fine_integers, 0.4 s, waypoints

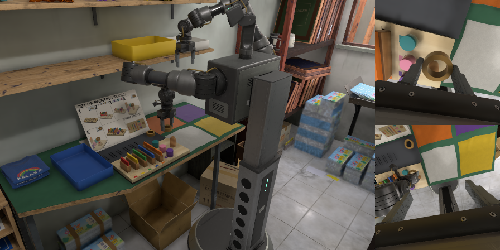R 457 6 490, 0 0 -100, 0 -100 0, 110. L 424 179 137, 0 1 -100, 3 -100 -1, 57. Base. Camera -699 1100 895, 64 -62 -46, -69 -72 2
45667,597,48966,31415,-3,-9,11000,42388,17880,13709,-31360,-450,-68,5710,0,0,0

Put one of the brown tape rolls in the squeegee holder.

45696,625,48978,31413,-1,2,11000,37704,17771,13585,-31346,-438,6,5120,0,2,2
